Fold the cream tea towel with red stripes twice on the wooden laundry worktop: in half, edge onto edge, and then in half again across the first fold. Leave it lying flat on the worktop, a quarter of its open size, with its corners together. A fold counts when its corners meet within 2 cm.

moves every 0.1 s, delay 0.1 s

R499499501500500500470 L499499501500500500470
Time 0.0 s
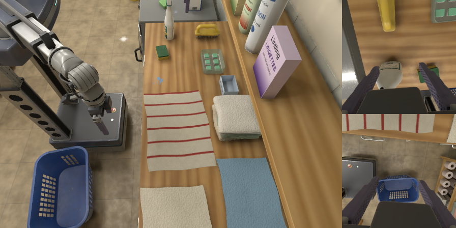C560 R441670339500600500506500400080e422607355 L518670523500600500506500400080e493607521

R502499503501502499500 L502499499501502498500
R506499506504505496500 L506499496504505496500
R511498509507508493500 L511498492506509493500
R514497511509510492500 L513497489508511491500
R516495511510512491500 L514495486509512490500
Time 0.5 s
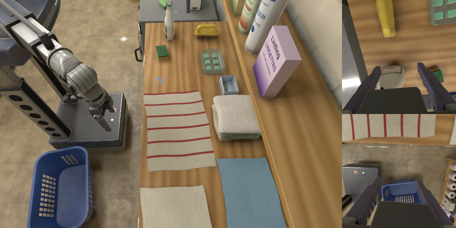C560 R444669342506600506498506400064e422607355 L522669521507600506497506400069e493607518

R517494511510512490500 L513494485510513489500
R518492510510512490500 L512492483510514489500
R519490509511512490500 L510490482510514489500
R519488508511513490500 L509489479509513489500
R519488506511513490500 L507488478509513489500
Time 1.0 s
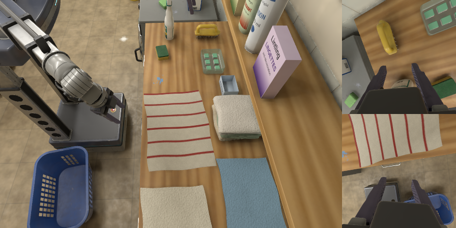C560 R454666347525595521480526406050e420607351 L528666512527594519477525406050e487607504

R519487505510512490500 L505486476509513489500
R520485503510512490500 L502485474510513489500
R520484501510512490500 L500484472510513489500
R520483499511513490500 L498483470509513489500
R519481498511513490500 L495482468509513489500
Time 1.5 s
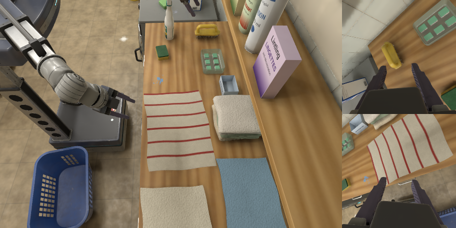C560 R464660348545584530466547418050e418607348 L530659499549584525464546419050e476607489

R518481497510512490500 L493481467510513489500
R518480495510512490500 L490479465510514489500
R518479493510512490500 L487479463510514489500
R517478491510512490500 L484479460509513489500
R516477490511513490500 L481478458509513489500
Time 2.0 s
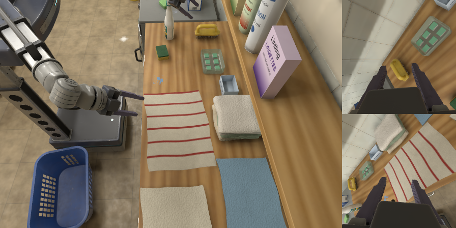C560 R473651345565569532460566437050e416607344 L526650481569568525457566438050e461607475

R515477488510513490500 L479477457509513489500
R514476487510512490500 L476477456509513489500
R513476486510511490500 L473478456509513490500
R511477485509511491500 L471479456509512490500
R510478485509511491500 L470479456508512491500
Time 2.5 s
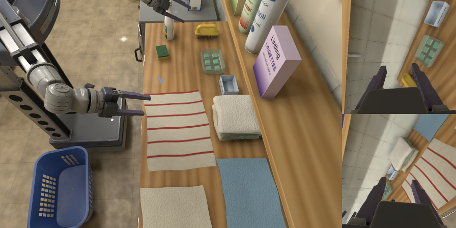C560 R481640338581552528461582459050e414607341 L514639458584552517458581460050e441607460

R509479484509511492500 L469479456508512491500
R508480484508510492500 L468480458508511491500
R506480484508510492500 L466481459507510492500
R505480483508510492500 L465482459507510492500
R504481483507509493500 L464483460507510492500
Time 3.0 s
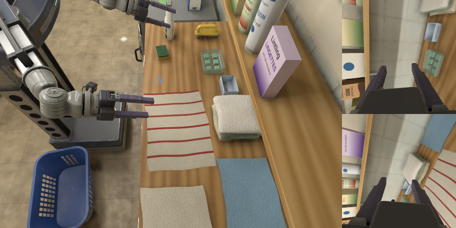C560 R485630330591537519467592479050e412607338 L498630436593537507466592479050e422607448

R504482483507509493500 L464483460507510492500
R503483483507509493500 L463484460506510492500
R502485485506508494500 L466486464505508493500
R501487488505506495500 L471488471504507495500
R501490491504505496500 L478491479503505496500
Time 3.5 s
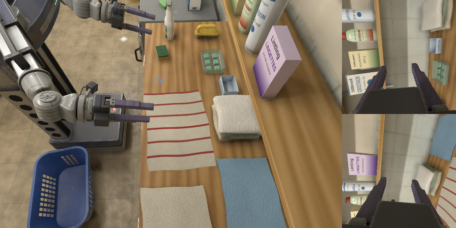C560 R486623321596525509475597494050e411607336 L481623415597525495475597494050e405607438

R500492493502504497500 L484494486503504497500
R500495497501502498500 L491496492
hold
hold
L500499501
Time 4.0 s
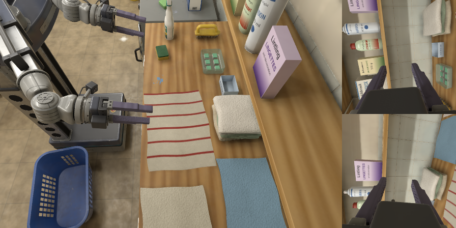C560 R487621318598521505479598499050e410607335 L475621410597522492478598499050e398607434

hold
hold
hold
R500498502 L500499502
L500498503
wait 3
R500499502
R500501502 L500501501
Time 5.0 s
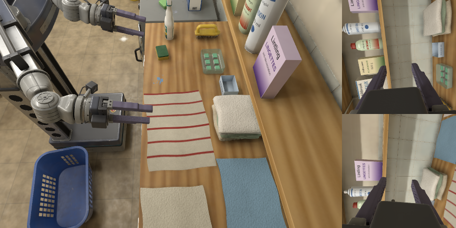C560 R487621318598521505479598499050e410607335 L475620410597521492479598499050e398607435

R500504502e500505500 L500505501e500505500
R500508501e500510499 L500509501e500510500
R500512501e500514499 L500512501e500514500
R500516501e500518500 L500516501e500518500
R500519501e500520500 L500519502e500520501
